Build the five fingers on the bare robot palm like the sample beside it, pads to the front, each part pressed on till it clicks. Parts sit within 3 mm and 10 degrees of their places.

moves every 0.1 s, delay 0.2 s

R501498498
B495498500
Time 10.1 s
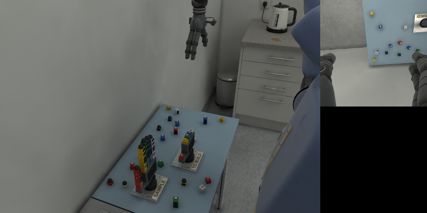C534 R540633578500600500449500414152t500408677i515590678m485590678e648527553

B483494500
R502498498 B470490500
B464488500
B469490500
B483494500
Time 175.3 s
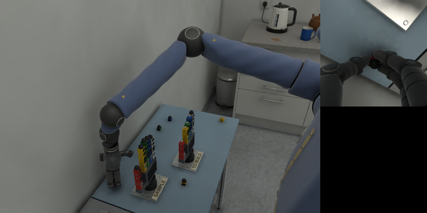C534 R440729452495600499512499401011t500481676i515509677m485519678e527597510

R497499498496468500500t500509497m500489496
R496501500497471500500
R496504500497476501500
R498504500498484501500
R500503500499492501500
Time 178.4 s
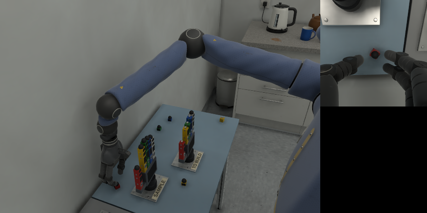C534 R442720450500600496448497415041t500468677i515531678m485531678e528601513

R501502498502531500500e497493490
R501504498501521500500e497497492
R501503498501511500500
R500501499
R500500499500501500500
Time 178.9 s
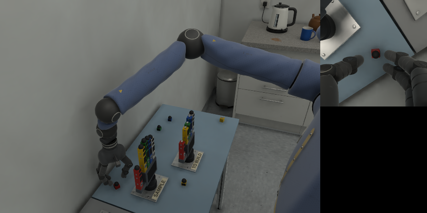C534 R442722450500600500409500459041t500468677i515531678m485531678e526599509

hold
hold
R500506499500501501500t500505500i500495500m500495500
R500513500
R500518500500501500500t500505500i500495500m500495500
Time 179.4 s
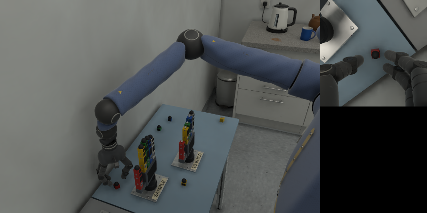C534 R442723450500600500407501464041t500468677i515531678m485531678e526600509

R500518499500501500500t500505500i500495500m500495500
R500514499t500505500i500495500m500495500
R500509499t500505500i500495500m500495500
Rt500505500i500495500m500495500
R501500499t500505500i500495500m500495500
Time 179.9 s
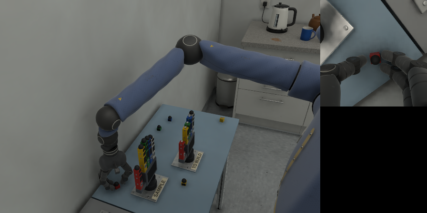C534 R442731450500600500406500466026t500476677i515524678m485524678e525606510

Rt500505500i500495500m500495500
Rt500501500i500499500m500494500
Rm500494500
Rt500499499i500500499m500494499
Rm500494500
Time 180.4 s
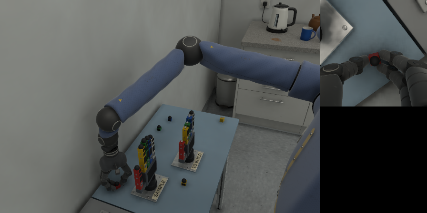C534 R442732450500600500406500466016t500480677i515520679m485517678e525606510

Rm500494500
hold
Rt500506498i500495499m500495498
Rt500521491i500484494m500485492
Rt500533483i500474489m500476486
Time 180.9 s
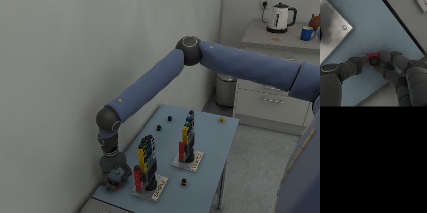C534 R442732450500600500406500466014t500479676i515520678m485511679e525606510

R503495501500498500500t500534481i500470486m500476486
R507489505500494500500i500468485m500480489e504490505
R515476518500484499500i500464483m500490496e512477516
R524463532500474498500t500527484i500459479m500501502e522463527
R529452549499466498500i500458479m500502503e532454537
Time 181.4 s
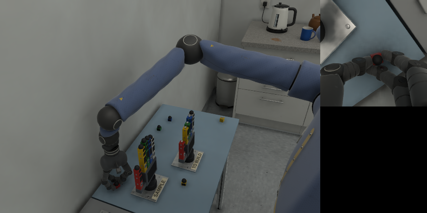C534 R443731451500600500407500464000t500488673i515523679m485493669e526604511

R533448559499461498500e540450541
R535447560498459497500t500526486i500461481m500492496e543450538
R538447551498459497500t500528484i500464483e544450530
R542447535498459497500
R547449517498458497500t500529483m500492495
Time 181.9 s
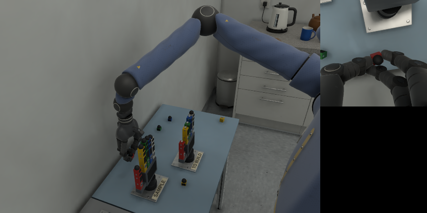C534 R459707476502600499446500416000t500488673i515523679m485491669e545580530

R553457499498458497500e536458509
R557468484498459497500e531464504
R561482471497459497500e525473502
R561494465496459497500e519482502
R555500469496463498500e514488502
